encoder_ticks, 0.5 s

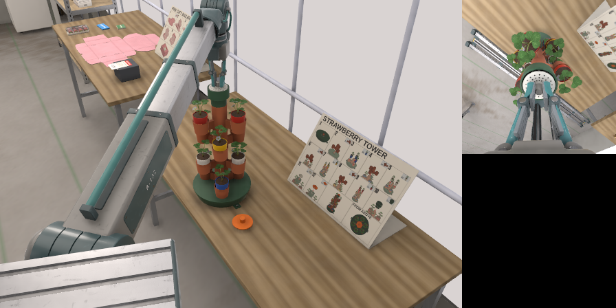R joints 26 105 162 162 0 -105 -1, 729 -336 1162, 0 0 -100, -42 -91 0, 13. Torso joints 694. Base. Camera -430 -174 1729, 79 -14 -59, -18 -98 -2
2347,3244,162,162,2045,853,2032,13,694,0,0,2048

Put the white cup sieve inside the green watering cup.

2347,3232,160,160,2046,864,2031,9,694,0,0,2048
